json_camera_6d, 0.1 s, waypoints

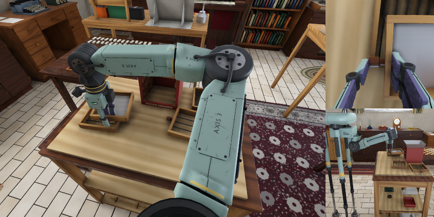R -213 36 598, -2 69 72, 5 -72 69, 37. Base. Camera 539, 0 -70 -71
{"arm": {"position": [-0.213, 0.036, 0.598], "rotation": [-0.999, -0.045, 0.020, 0.047, -0.723, 0.689], "gripper": 0.037}, "base": [0.000, 0.000, 0.000]}

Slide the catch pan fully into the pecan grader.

{"arm": {"position": [-0.152, 0.083, 0.552], "rotation": [-0.996, -0.069, 0.052, 0.085, -0.717, 0.692], "gripper": 0.000}, "base": [0.000, 0.000, 0.000]}
